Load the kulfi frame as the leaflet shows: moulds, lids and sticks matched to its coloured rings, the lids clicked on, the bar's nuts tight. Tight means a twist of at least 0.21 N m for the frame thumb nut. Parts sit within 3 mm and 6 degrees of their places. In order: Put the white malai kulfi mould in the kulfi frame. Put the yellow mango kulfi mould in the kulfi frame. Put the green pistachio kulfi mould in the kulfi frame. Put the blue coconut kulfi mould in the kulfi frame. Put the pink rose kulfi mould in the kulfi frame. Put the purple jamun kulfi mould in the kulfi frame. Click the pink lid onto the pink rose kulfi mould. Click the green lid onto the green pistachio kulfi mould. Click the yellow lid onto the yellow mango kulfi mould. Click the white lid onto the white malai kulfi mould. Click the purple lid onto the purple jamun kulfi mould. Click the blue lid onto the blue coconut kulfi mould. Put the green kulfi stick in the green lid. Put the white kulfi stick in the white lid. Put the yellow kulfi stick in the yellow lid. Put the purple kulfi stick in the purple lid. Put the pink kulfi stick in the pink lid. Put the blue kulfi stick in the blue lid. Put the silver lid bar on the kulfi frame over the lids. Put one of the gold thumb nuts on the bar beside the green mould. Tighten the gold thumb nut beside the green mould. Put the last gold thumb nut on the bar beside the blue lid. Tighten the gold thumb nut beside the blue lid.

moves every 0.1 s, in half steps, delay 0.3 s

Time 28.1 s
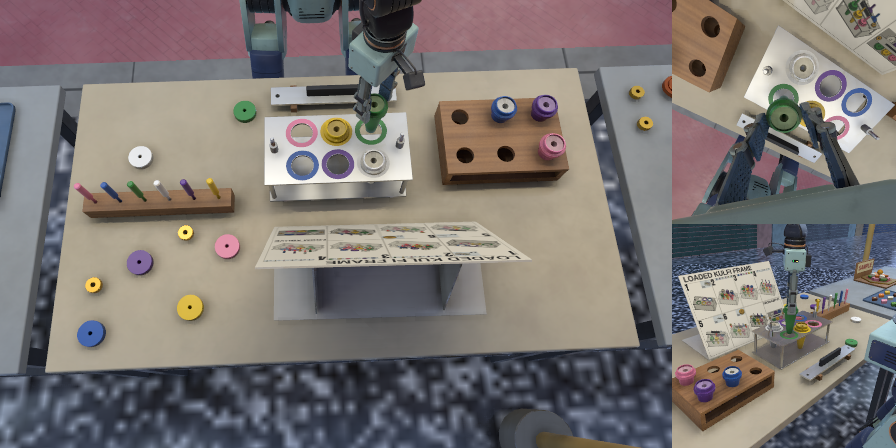C572 R522704374500600500433500426050e497574434

R500542500
R500524500
R500514500
hold
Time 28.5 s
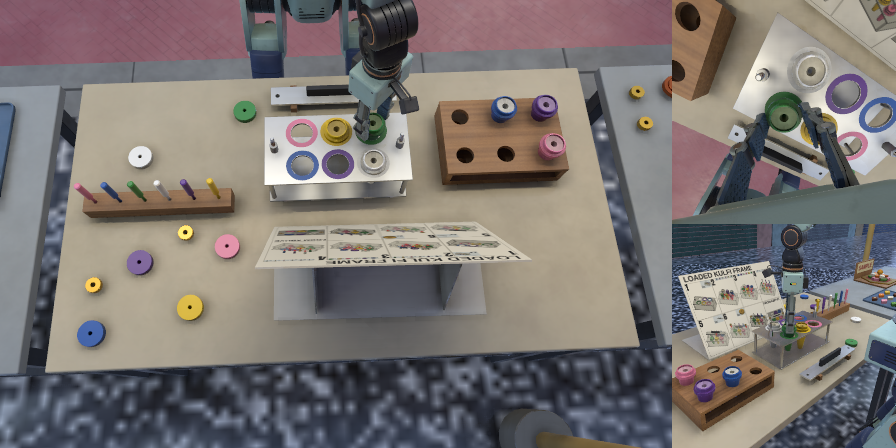C572 R523720374500600500433500426050e500580423

hold
R500502500500500500515
R500502500500500500513
hold
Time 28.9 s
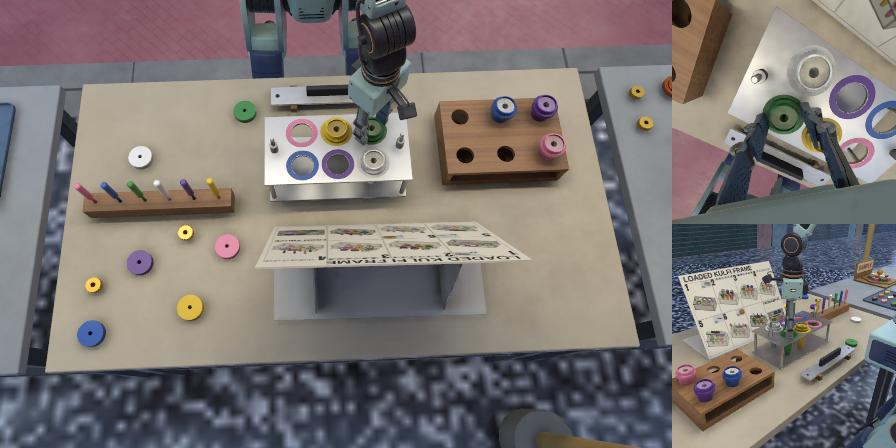C572 R522724374500600500433500426050e501582420

hold
hold
hold
R500488500
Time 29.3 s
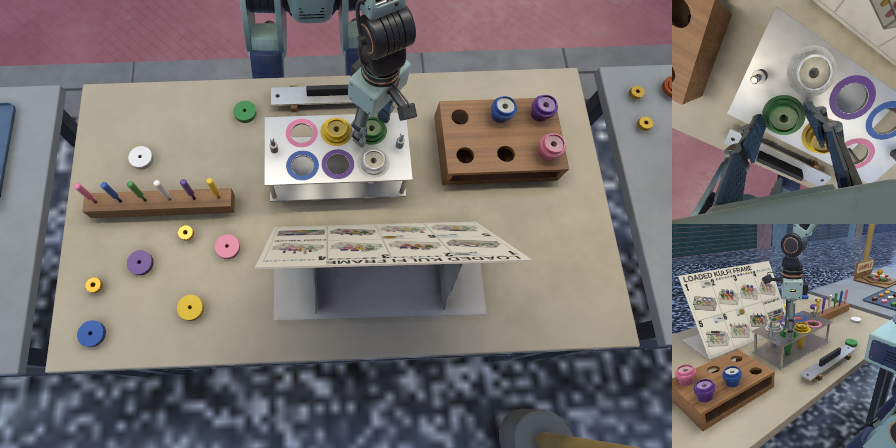C572 R522724374500600500433500426063e501582420

R502472500
R504450504
R513438507500500500507
R533452517
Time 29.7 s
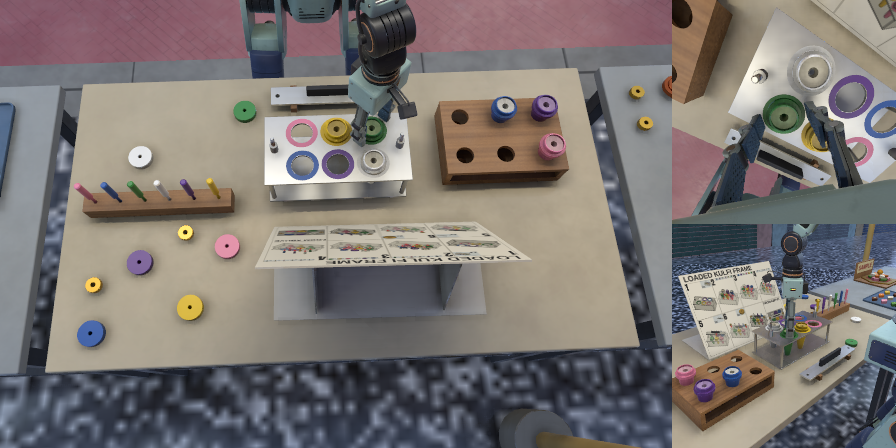C572 R522723374500600500433500426063e501581421

R558474527
R579494538500500500500
R588506541500502500500
R592512545
